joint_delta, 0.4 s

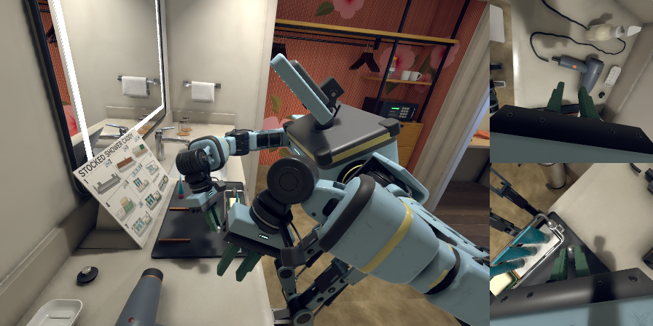R joints 114 -12 -80 53 -75 93 -80, 476 152 103, -34 23 -91, 56 83 0, 14. L joints 150 82 -100 119 -90 88 -55, 460 415 219, 41 1 -91, 91 -5 41, 28. Torso joints 404. Base. Camera 509 704 567, -17 -90 -41, -99 15 8

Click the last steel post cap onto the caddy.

R511690533788523487695493 B500500500
